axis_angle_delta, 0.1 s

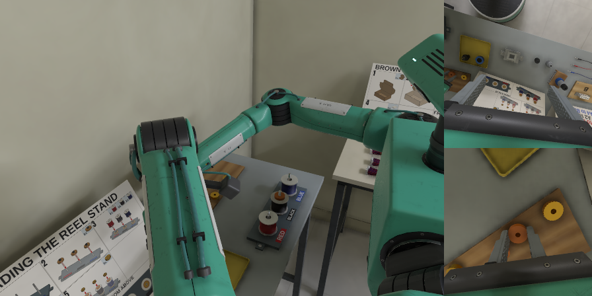R 650 -58 829, 0 1 -100, 52 86 1, 31. L 464 286 1168, 0 0 -100, 0 100 0, 110. Base. Camera 228 643 1644, 33 -77 -55, -93 -37 -3

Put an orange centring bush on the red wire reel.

right position: -0.1 0.0 0.0; rotation: -0.95 0.31 0.07 0.2; gripper: 2.0
left position: 0.0 0.0 0.0; rotation: 0.74 -0.67 0.03 0.1
base: 0.0 0.0 0.0
